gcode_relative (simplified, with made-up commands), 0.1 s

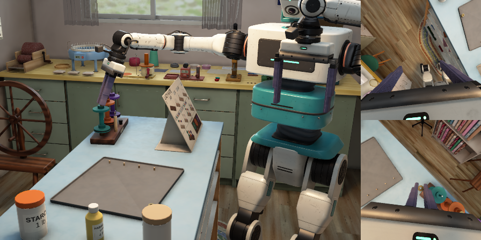R 374 -652 952, 34 -16 -93, -43 -90 0, 17. L 410 161 1100, 0 0 -100, 0 -100 0, 128. Base. Camera 1489 536 1419, -77 -55 -32, -59 81 1

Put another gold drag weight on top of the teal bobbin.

T1 G91 G1 X-11.6 Y-14.5 Z5.1 A0.0 B0.0 C0.0 S0.0
